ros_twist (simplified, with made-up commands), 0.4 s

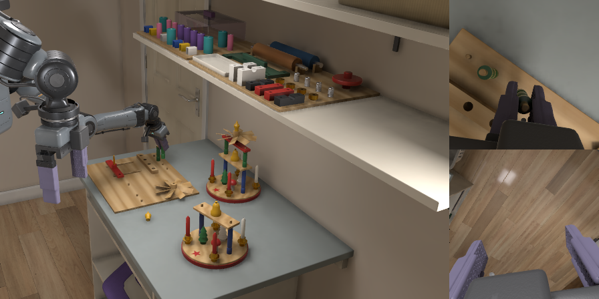R 540 -374 582, 0 0 -100, 0 -100 0, 94. L 296 862 104, 17 41 -90, 92 -38 0, 17. Base. Camera 1002 -1143 1043, -19 89 -41, 97 22 4

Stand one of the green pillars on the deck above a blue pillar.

right_twist: {linear: {x: 0.000, y: 0.000, z: 0.000}, angular: {x: 0.00, y: 0.00, z: 0.00}}
right_gripper: {position: 0.094}
left_twist: {linear: {x: 0.107, y: -0.145, z: 0.113}, angular: {x: -0.01, y: -0.04, z: -0.18}}
left_gripper: {position: 0.013}
cmd_vel: {linear: {x: 0.000, y: 0.000}, angular: {z: 0.000}}
